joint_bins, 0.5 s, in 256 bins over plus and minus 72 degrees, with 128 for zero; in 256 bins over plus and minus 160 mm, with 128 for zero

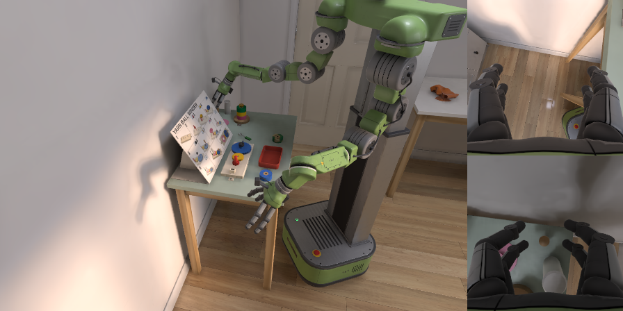R joints 56 20 45 22 40 -73 70, 503 -680 81, 49 -18 -85, -36 -93 0, 59, tips 19 -38 147, 18 37 147, -18 38 147, -18 -37 147. L joints 22 -22 65 60 51 -90 74, 577 288 124, 56 -21 -80, -34 -94 0, 126, tips 18 74 147, 18 -74 147, -18 -74 147, -18 74 147. Torso joints 739. Base. Camera 811 954 902, -20 -78 -60, -96 27 -3

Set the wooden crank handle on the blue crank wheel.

128 128 128 128 128 128 128 121 128 128 128 128 128 128 128 128 128 128 128 128 128 128 128 128 128 128 128 255 128 128 128 128 128 128 128 128 128 128 128 128 128 128 128 128
